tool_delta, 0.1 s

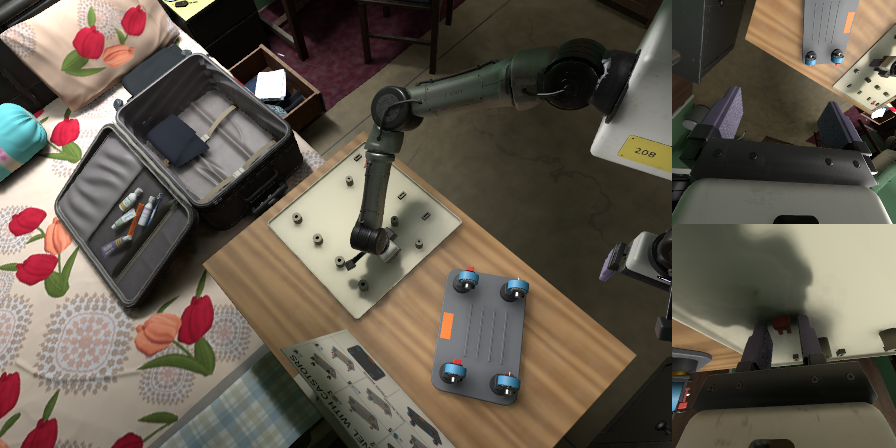R -43 1274 528, 26 94 22, -65 0 76, 34. L 364 773 238, 0 100 0, -88 0 48, 94. Base. Camera 1299, -14 89 43, 99 15 0

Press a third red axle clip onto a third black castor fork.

R500500501500500500500 L500500500 B500500500
